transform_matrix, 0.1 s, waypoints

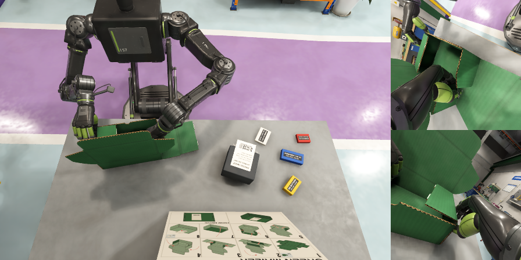R 530 -130 865, 50 6 -87, 87 1 50, 19, tips 13 30 124, 21 66 127, 4 63 125, -13 63 122, -27 65 109. L 557 116 820, 34 8 -94, 15 98 14, 0, tips 16 -41 124, 19 -56 124, 4 -50 124, -12 -50 122, -27 -52 109. Base. Camera 922 244 1657, -46 3 -89, 5 100 2
right matrix: -0.041 0.868 0.495 0.530 0.998 0.013 0.061 -0.130 0.046 0.497 -0.867 0.865; gripper: 0.019; thumb: 0.013 0.030 0.124; index: 0.021 0.066 0.127; middle: 0.004 0.063 0.125; ring: -0.013 0.063 0.122; little: -0.027 0.065 0.109
left matrix: -0.930 0.148 0.337 0.557 0.186 0.979 0.084 0.116 -0.317 0.141 -0.938 0.820; gripper: 0.000; thumb: 0.016 -0.041 0.124; index: 0.019 -0.056 0.124; middle: 0.004 -0.050 0.124; ring: -0.012 -0.050 0.122; little: -0.027 -0.052 0.109
base: 0.000 0.000 0.000

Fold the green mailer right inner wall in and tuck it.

right matrix: -0.015 0.865 0.501 0.531 0.999 -0.006 0.041 -0.127 0.039 0.501 -0.865 0.866; gripper: 0.022; thumb: 0.017 0.029 0.124; index: 0.021 0.068 0.126; middle: 0.004 0.065 0.125; ring: -0.013 0.065 0.122; little: -0.028 0.067 0.109
left matrix: -0.931 0.158 0.330 0.557 0.196 0.977 0.086 0.115 -0.309 0.145 -0.940 0.813; thumb: 0.012 -0.070 0.110; index: 0.020 -0.042 0.119; middle: 0.004 -0.049 0.124; little: -0.028 -0.054 0.109
base: 0.000 0.000 0.001
